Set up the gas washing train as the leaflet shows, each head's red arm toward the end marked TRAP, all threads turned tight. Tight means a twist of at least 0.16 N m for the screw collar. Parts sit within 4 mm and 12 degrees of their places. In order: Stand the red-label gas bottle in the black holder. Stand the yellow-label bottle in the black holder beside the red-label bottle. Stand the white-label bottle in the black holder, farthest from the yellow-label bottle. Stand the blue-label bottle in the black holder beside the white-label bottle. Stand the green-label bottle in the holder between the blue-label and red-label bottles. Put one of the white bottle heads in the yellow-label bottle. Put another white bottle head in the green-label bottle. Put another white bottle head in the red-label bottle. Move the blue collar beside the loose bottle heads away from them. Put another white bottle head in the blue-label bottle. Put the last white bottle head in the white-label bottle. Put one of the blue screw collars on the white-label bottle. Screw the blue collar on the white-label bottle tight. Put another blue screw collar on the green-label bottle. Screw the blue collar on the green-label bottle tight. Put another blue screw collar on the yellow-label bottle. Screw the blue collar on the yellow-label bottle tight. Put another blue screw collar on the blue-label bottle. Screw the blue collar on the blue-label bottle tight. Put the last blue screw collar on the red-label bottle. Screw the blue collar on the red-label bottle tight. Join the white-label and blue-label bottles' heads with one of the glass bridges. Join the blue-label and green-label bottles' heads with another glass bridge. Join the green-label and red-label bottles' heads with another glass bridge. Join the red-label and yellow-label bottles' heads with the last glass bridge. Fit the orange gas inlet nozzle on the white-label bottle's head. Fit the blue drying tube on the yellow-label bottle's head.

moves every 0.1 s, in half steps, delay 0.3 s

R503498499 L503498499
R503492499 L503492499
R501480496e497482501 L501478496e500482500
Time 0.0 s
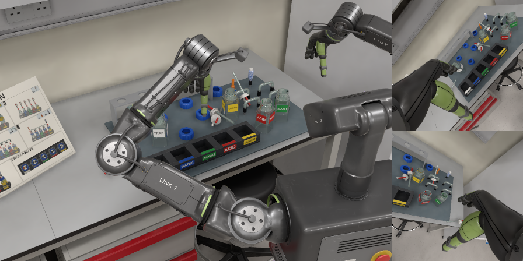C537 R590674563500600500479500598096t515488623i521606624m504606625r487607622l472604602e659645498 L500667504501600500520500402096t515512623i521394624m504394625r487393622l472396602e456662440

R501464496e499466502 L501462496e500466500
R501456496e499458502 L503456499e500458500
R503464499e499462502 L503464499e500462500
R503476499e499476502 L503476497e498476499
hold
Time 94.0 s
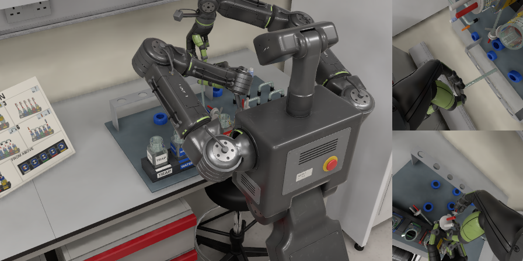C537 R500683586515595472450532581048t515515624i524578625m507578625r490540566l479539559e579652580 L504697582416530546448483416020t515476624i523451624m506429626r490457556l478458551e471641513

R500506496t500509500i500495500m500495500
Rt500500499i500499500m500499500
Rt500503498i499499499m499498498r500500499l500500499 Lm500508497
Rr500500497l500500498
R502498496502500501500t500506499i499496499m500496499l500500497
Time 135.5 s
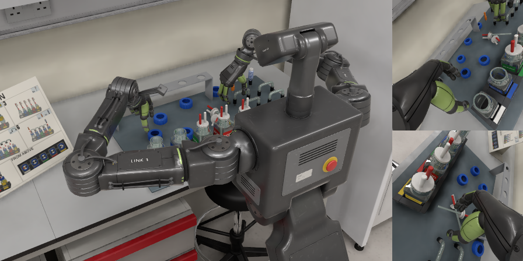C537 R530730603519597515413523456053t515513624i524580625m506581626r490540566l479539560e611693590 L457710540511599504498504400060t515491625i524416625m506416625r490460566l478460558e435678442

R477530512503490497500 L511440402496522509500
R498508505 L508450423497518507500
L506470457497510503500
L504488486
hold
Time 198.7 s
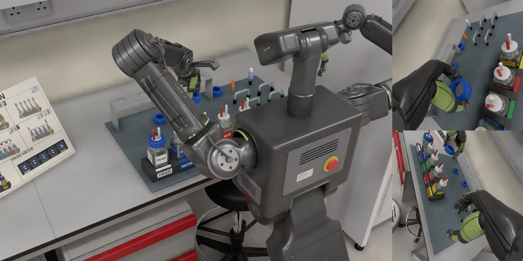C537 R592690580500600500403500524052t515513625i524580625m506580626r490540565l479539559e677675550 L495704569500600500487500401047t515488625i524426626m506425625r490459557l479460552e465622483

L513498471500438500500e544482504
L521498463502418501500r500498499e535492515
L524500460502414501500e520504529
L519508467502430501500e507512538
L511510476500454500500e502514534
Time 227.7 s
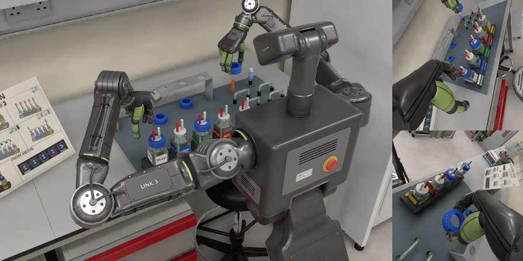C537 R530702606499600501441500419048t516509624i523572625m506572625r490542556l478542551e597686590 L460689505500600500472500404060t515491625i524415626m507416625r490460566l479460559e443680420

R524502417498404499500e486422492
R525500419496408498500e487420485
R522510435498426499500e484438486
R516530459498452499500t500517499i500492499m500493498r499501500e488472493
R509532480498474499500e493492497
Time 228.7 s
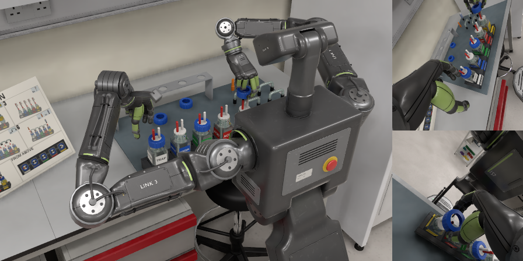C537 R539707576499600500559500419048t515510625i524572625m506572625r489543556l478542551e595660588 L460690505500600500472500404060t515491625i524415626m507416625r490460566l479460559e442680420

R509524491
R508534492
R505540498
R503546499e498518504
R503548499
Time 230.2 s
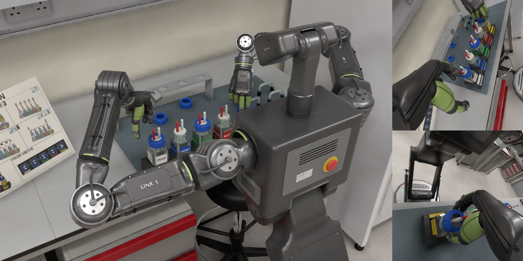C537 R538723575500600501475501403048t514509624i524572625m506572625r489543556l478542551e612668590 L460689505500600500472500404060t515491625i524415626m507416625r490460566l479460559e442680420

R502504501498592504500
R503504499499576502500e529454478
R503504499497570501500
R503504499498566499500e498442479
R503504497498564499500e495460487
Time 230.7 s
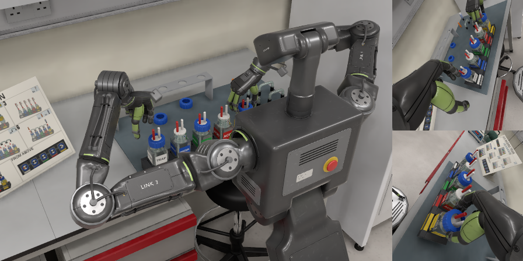C537 R538723576500600501407501464048t515509624i523572625m506572625r489543556l478542551e633661585 L460689505500600500472500404060t515491625i524415626m507416625r490460566l479460559e442680420

R503504497500562500500e498496499
R505506498500560500500
R504506500500566500500
R504504500501576498500
R504506500501582498500
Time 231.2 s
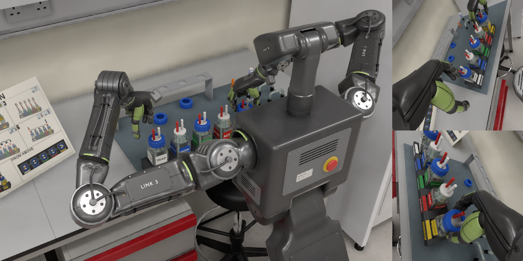C537 R538723576501600500403501523048t515509624i523572625m506572625r489543556l478542551e634651581 L460690505500600500472500404060t515491625i524415626m507416625r490460566l479460559e442680420

R504506500500594500500
R507506499498608499500e392476507
R507506499499614497500
R508504497501614498500e379482492
R508504497501614498500
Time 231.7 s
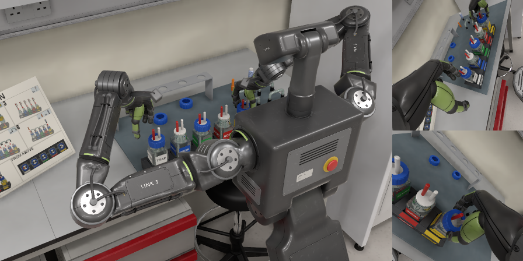C537 R538723577500600500446500584048t515510624i523572626m506572625r489543556l478542551e622649583 L460689505500600500472500404060t515491625i524415626m507416625r490460566l479460559e442680420

R508506497501612498500
R506504496501578498500e438506492
hold
R503504497498508499500
hold
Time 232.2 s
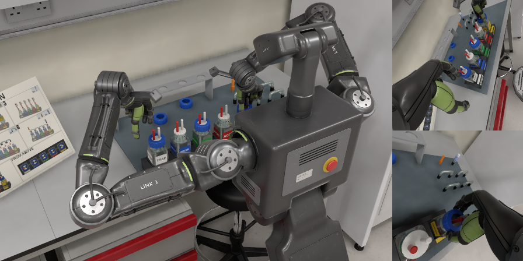C537 R539724577500600500544500590048t516510624i523573626m506572625r489543556l478542551e594646582 L459690505500600500472500404060t515491625i524415626m507416625r490460566l479460559e442680420

R501504498500500500500
R501504498
Rt501514499m500494499
Rt500506500i500497500m500498500
Rt500499500i500501500m500501500
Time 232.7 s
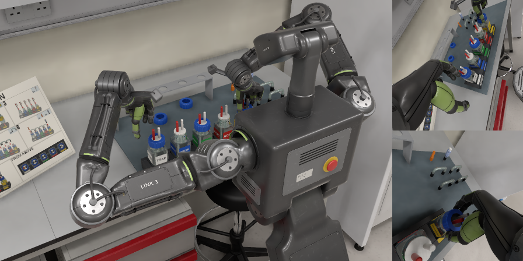C537 R539724577501600500550500586048t516510624i523573626m506572625r489543556l478542551e591646581 L460689505500600500472500404060t515491625i524415626m507416625r490460566l479460559e442680420

Rt500497500i500503500m500503500
Rt500495500i500504500m500504500
Rt500494500i500512500m500511500r500498503l501498502
Rt499499500i500509500r500499503l500499503
Rt499504500m500506500r500498506l501498505
R503496499500496500500r500500504l500499503
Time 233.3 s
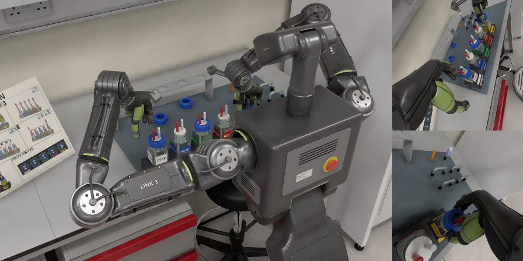C537 R539724577501600499550500586054t516507624i524576626m506576625r489543556l478542551e591646582 L460690505500600500472500404060t515491625i524415626m507416625r490460566l479460559e442680420

R503494499500462500500r500500504
R503492499499416502500t500502500r500500502l500500502
R505490498499392502500r500500502e593496508
R506490496499388502500r500500502e609504507
R503492497499388502500l501500502e619516502
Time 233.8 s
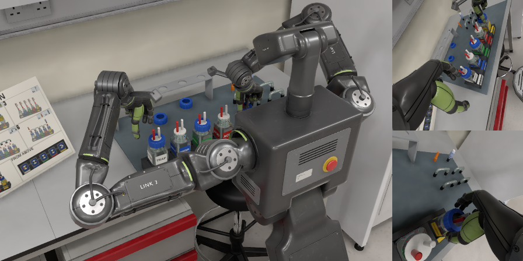C537 R539724577501600499540500592062t515508624i524585626m506584625r490541563l478540556e593646582 L459690505500600500472500404060t515491625i524415626m507416625r490460566l479460559e442680420

R501494498499390502500r500499501e619530498
R501492498501400503500
R501494498501410503500r500499501l500499501e581518485
R503496499499418502500
R503494499499426502500
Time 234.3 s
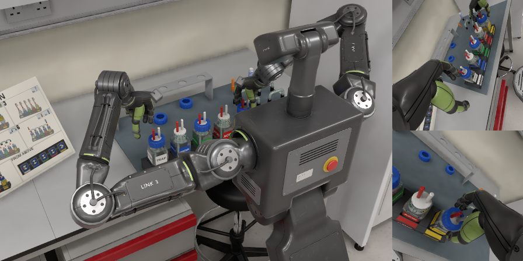C537 R539722576501600499442502581061t515509624i524585626m506584625r490541565l478540559e622648583 L460689505500600500472500404060t515491625i524415626m507416625r490460566l479460559e442680420

R500496500499430502500
R500498500499434502500e518538508
R502496501499432502500
R504500502500428500500
R502500501500426500500
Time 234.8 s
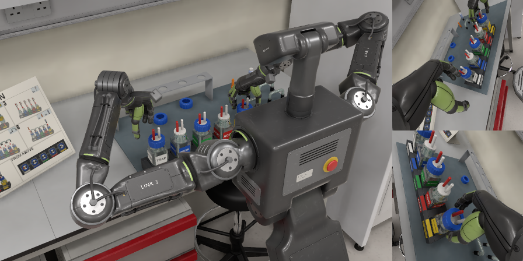C537 R539721576501600500402501519061t515509624i524585626m506584625r490540566l478539560e636653581 L460689505500600500472500404060t515491625i524415626m507416625r490460566l479460559e442680420

R501500498500422500500
R502500496502410501500
R502502496499398502500e428526525
R501504498500390500500
R501504498502386501500e398514518
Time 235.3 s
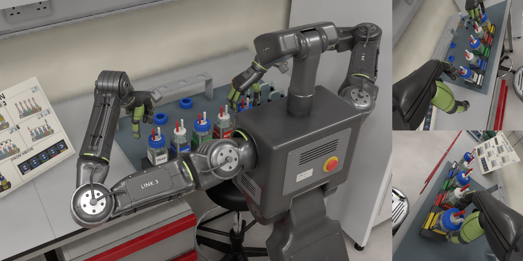C537 R539721576501600500412501453061t515509624i524585626m506584625r490540566l478539560e633665585 L460689505500600500472500404060t515491625i524415626m507416625r490460566l479460559e442680420

R501506498500386500500
R503506499501386498500e396504502
R503508499503386499500
R503506499503400499500e421494491
R503504499503444499500
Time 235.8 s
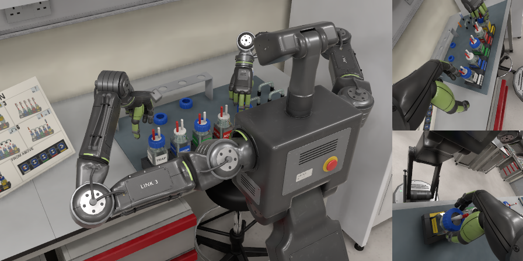C537 R539723576500600499494499400061t515509624i524585626m506584625r490540566l478539560e610670591 L460690505500600500472500404060t515491625i524415626m507416625r490460566l479460559e443680420

R504500502503482499500
hold
hold
R503498499
Rt500502500i500499500m500498500
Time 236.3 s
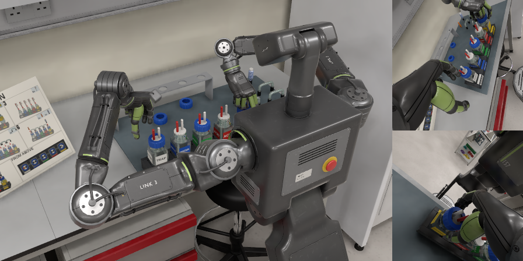C537 R539724575500600499559499419061t515509624i524585626m506584625r490540566l478539560e595670589 L459690505500600500472500404060t515491625i524415626m507416625r490460566l479460559e442680420

Rt500512500i500489500m500488500
Rm500488500
Rt500510500i500489500m500494500
Rt500504499i500502499m500500499r500500499l501500499
Rt501510498i499500499m500498498r500500497l501501498
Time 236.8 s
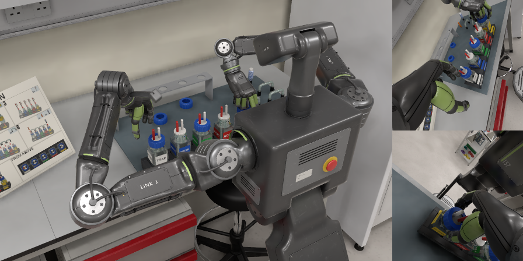C537 R539724576500600500559500419054t515512625i524582626m506581625r490540566l478539560e594670589 L460690505500600500472500404060t515491625i524415626m507416625r490460566l479460559e443680420

R503498499500502500500t501515498i499497499m500495498l501501497
R503498499502534501500t501513498i499494499r500500497
R503498499502580501500t501514498i499491499m500491498r500500497l501500497
R505500498499606502500r500500497e584502507
R505500498499612502500r500500497l500500498
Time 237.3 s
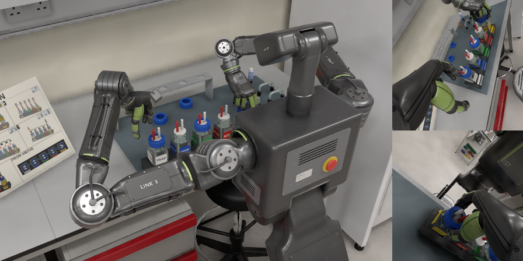C537 R539724576500600500558500419049t515516624i524580625m506579625r490540564l479539558e594670589 L460690505500600500472500404060t515491625i524415626m507416625r490460566l479460559e443680420

R504498500499614502500t501515498i499493499m500492499r500501497l500500498e601494494
R503498499498616504500
R503500499500612504500t502515498r500501497l500501498e597484479
R503500497501606503500
R502498496499596502500e563468476
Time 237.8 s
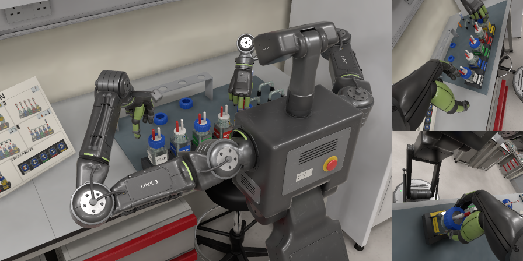C537 R539724576501600501471501404048t514515624i524578625m506578625r490540560l479540554e616670590 L460689505500600500472500404060t515491625i524415626m507416625r490460566l479460559e443680420

R502498496498582504500r500501499l500501499e541458477
R501498498499570502500
R501498498499566502500
R502500496499564502500t503515498r500501499l500501499e505472489
R502500495500562500500e500500500
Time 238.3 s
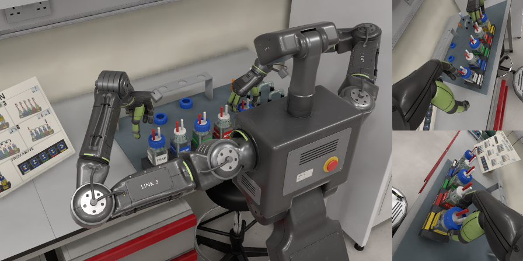C537 R539724576500600501406500467048t514515624i523578625m506577625r490541557l478541552e635662584 L460689505500600500472500404060t515491625i524415626m507416625r490460566l479460559e443680420

R503500497500562500500e491526509
R503500499502570501500e480528515
R502502501502580501500
R503500499500588500500
R501500498500598500500e402476518
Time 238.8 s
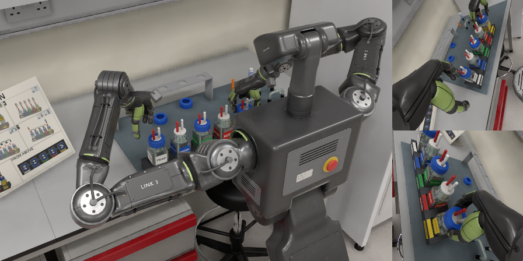C537 R539724576500600501404500526048t515515624i523578625m506577625r490543556l478542551e636659583 L460689505500600500472500404060t515491625i524415626m507416625r490460566l479460559e442680420

R501502498501608498500
R502500501501614498500e368482507
R503500499501616498500e374484497
R503500499501614498500e383464479
R503500499501608498500e399448466
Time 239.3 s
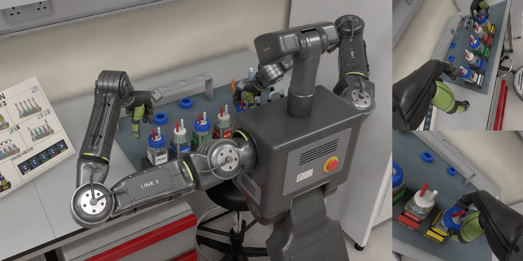C537 R539725576500600500457500590048t515515624i523578625m506577625r490543556l478542551e617657587 L460689505500600500472500404060t515491625i524415626m507416625r490460566l479460559e442680420

R504500500503572499500e436462472
R504498500501528498500
hold
hold
hold
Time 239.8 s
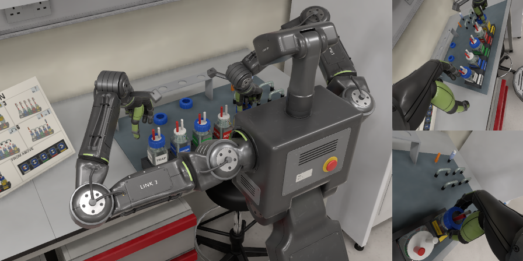C537 R538725576500600501548499588048t515515624i523578625m506577625r490543556l478542551e591648582 L459690505500600500472500404060t515491625i524415626m507416625r490460566l479460559e442680420

hold
hold
Rt501509499i500497500m500496499
Rt500501500i500499500m500499500
Rt500498500i500502500m500502500
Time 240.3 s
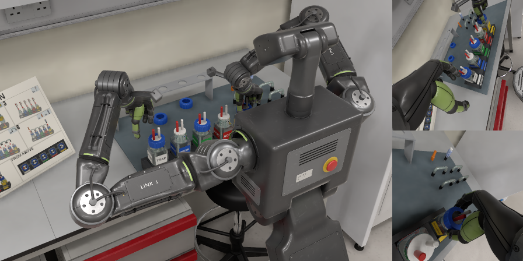C537 R539725576501600500550499587048t515515624i523578625m506577625r490543556l478542551e590648582 L460689505500600500472500404060t515491625i524415626m507416625r490460566l479460559e442680420

Rt500496500i500504500m500504500
Rt500495500i500506500m500507500r500499502l500499501
Ri500504500r500499504l500499502
Rt500498500m500503500l501498505
Rr500499506l501499503
R503498499500480500500l501499505
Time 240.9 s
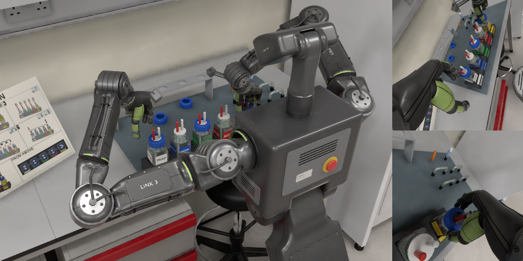C537 R539725576501600501550499587059t515510624i524584625m506583625r490542557l478542551e590648582 L460690505500600500472500404060t515491625i524415626m507416625r490460566l479460559e442680420

R503494499500434500500r500499505
R503490499500400500500r500500502l500499504e579488509
R505490498500388500500r500500502l500500502e602494508
R505490498498386499500l500500501e619510507
R503490497498386499500e628524502
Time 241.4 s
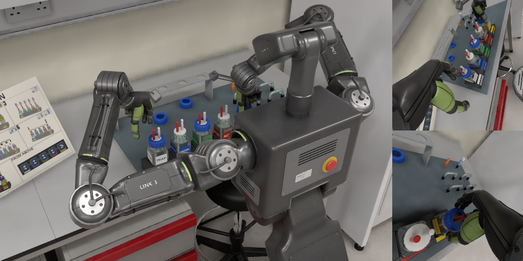C537 R538724576501600501519499598061t515509624i524584625m506585625r490540565l479540558e594648583 L459690505500600500472500404060t515491625i524415626m507416625r490460566l479460559e442680420

R501492498499392502500e619530494
R501494498499406502500e593522487
R501494498499416502500e568512484
R503494499499422502500
R502494501499428502500
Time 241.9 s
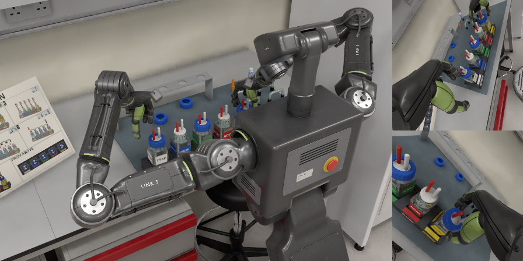C537 R539722576501600501426500567061t515509624i524584625m506585625r490540566l478539559e625651584 L460689505500600500472500404060t515491625i524415626m507416625r490460566l479460559e443680420

R502496501499432502500
R502498501500434500500e512548512
R502498501500430500500e500566520
R504500502498424499500
R502500501500420500500
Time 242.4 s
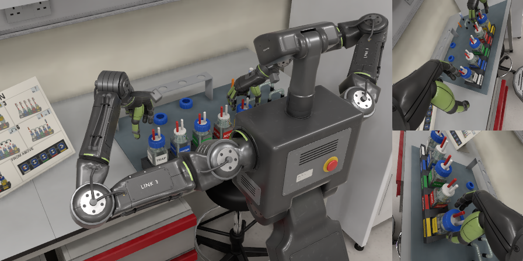C537 R539722576501600501400501504061t515509624i524584625m506585625r490540566l478539559e636654581 L460689505500600500472500404060t515491625i524415626m507416625r490460566l479460559e442680420

R501500498500410500500
R502500496500400500500
R501502498500392500500e416516522
R503504499501388498500
R503506499501386498500
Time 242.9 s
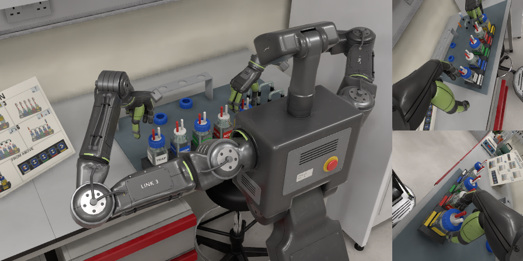C537 R539722576501600501426501433061t515509624i524584625m506585625r490540566l478539559e631668587 L460689505500600500472500404060t515491625i524415626m507416625r490460566l479460559e443680420

R501506498501386498500e395508504
R503506499503386499500e399496497
R503506499503394499500e414486491
R504504500503432499500
hold
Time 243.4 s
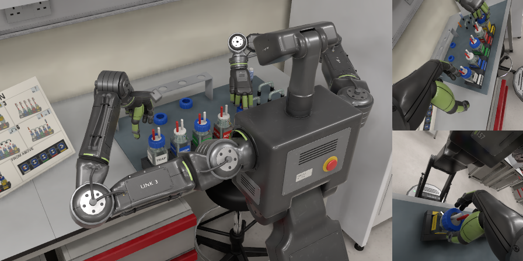C537 R538723576500600500522500402061t515509624i524584625m506585625r490540566l478539559e606672591 L460690505500600500472500404060t515491625i524415626m507416625r490460566l479460559e443680420

R505498502503496499500
hold
hold
Rt500506500i500494500m500494500
Rt500512500i500488500m500488500
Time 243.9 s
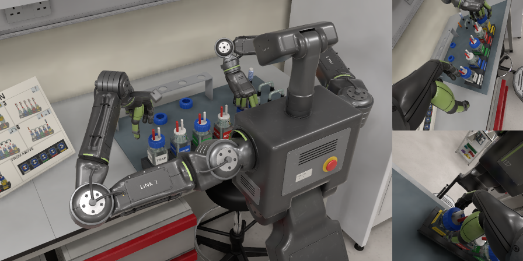C537 R539724576500600500559500419061t515509624i524584625m506585625r490540566l478539559e595671590 L460689505500600500472500404060t515491625i524415626m507416625r490460566l479460559e442680420

Rt500512500i500488500m500488500
Rt500505500i500498500m500499500
R503500499t501518497i499494499m500495498r500500498l501500498
Rt502530493i498489498m500490496r500500497
R503500499500508500500t503531492i498486497m500487495l501500497
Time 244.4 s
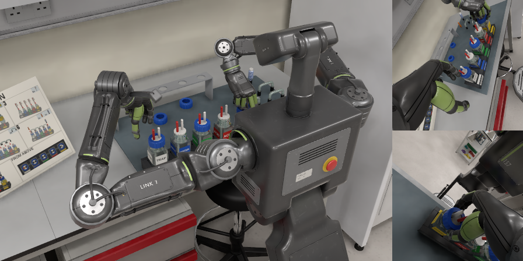C537 R539724576500600501559500419049t515514625i524577626m506577626r490540566l478539559e594671589 L460690505500600500472500404060t515491625i524415626m507416625r490460566l479460559e443680420

R503500499500548500500t503532491i498481496m500483495r500500497e529498504
R503500499500590500500r500500497l500500498
R504500500499610502500l500500498e587500506
R505498498499614502500i498482497m499484496r500500497l500500498
R505498498501614503500e602494493
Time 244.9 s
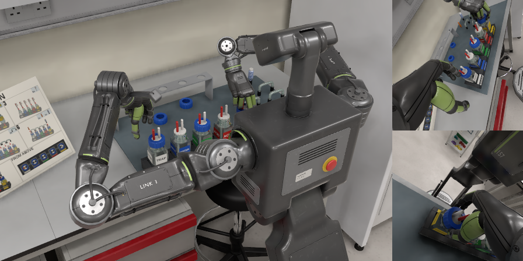C537 R538724576501600501537501407047t515516624i524578625m507577625r490540562l479540556e597670590 L459690505500600500472500404060t515491625i524415626m507416625r490460566l479460559e443680420

R503500499501612503500i498483497r500501497l500501498
R503500499499610502500e592484480
R503500499499606502500
R501500498501592503500r499501498l500501498e554462476
R502498496501576503500e534452478
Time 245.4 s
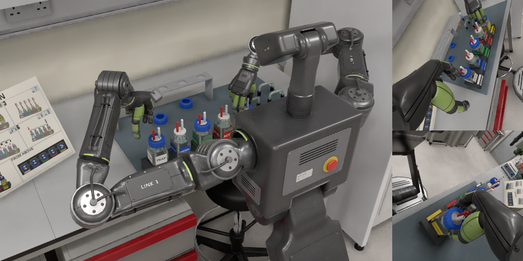C537 R539724576502600501437502422046t515516624i524577625m506577625r491541558l479540553e622669589 L460689505500600500472500404060t515491625i524415626m507416625r490460566l479460559e443681420

R502498496499570502500
R501500498499568502500r500502499
R503500497502564501500
R503500497503562499500e496498500
R503500499500564500500e491520509
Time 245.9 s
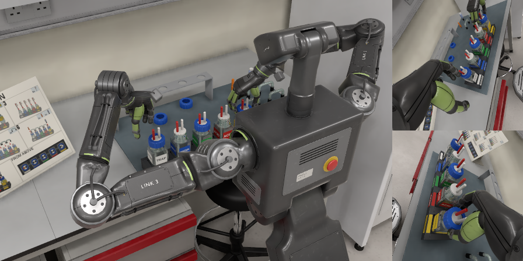C537 R539724576501600500400501490046t514516624i524577625m506577625r490542556l478541551e636659583 L460689505500600500472500404060t515491625i524415626m507416625r490460566l479460559e443680420

R503500499500572500500
R503500499503580499500
R503500499503588499500
R503500499501600498500e400472513
R501500498501610498500
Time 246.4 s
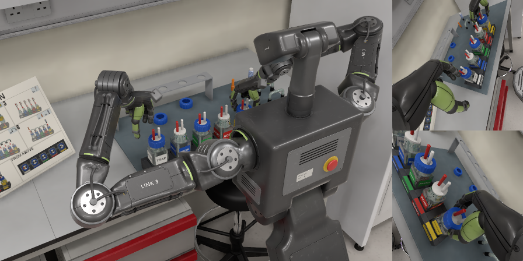C537 R539724576501600499414501551046t514516624i524578625m506577625r490543555l478541551e634657583 L460689505500600500472500404060t515491625i524415626m507416625r490460566l479460559e442680420

R501500498503614499500t505532492
R502500501503614499500e378488494
R502500501501616498500e389484484
R503500499501600498500e413480479
R505498498501558498500t510533491
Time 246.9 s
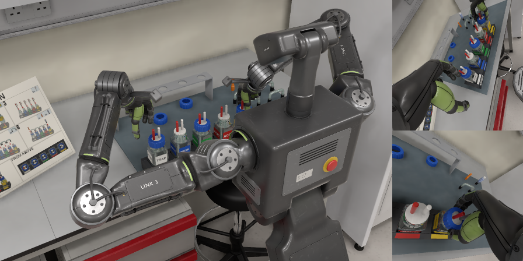C537 R539725576499600499495501600046t514516624i524577625m506577625r490543555l478541551e608652586 L460689505500600500472500404060t515491625i524415626m507416625r490460566l479460559e442680420

R505498498
R505498498499506497500t517532492m499482495
hold
Rt519533492
Rt513522496i497489498m499488497 L502500510500494500500t500509500i500492500m500491500
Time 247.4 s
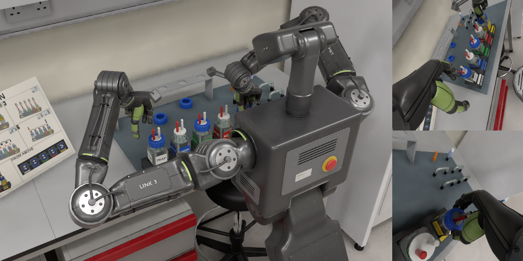C537 R538725576500600500549500587045t506517623i526576625m507578626r490543555l478541551e591649583 L459690505500600500472500404060t515491625i524415626m507416625r490460566l479460559e442680420

Rt503505500i499497500m500497500 L504510541504474502500t500510500i500491500m500490500
R504488500t499498500i500501500m500501500e501486494 L507520573505452502500
R504456500t499496500i500503500m500504500e505454478 L506526599508436501500
R507428499499498502500t500493500i499506500m500507500r500499501l500500501e522440475 L507528612510426502500e480412574
R522420499499480502500t505492500i498508500m500507500r500498504l500499503 L507530612513424501500e488398602
